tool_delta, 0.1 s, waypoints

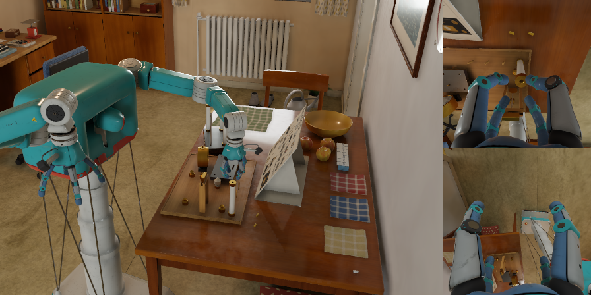R -361 639 959, -1 100 0, -45 -1 89, 126, tips 0 -73 123, 72 0 123, 0 72 123, -72 0 123. L 58 901 1446, 0 100 1, 58 1 -82, 42, tips 0 27 123, 27 0 123, 0 -27 123, -28 0 123. Base. Camera 1847, 1 48 88, 100 -2 0

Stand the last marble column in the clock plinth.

R500500499 L497507500499499501501t500500500i500500500m500499500r499500500 B500500500
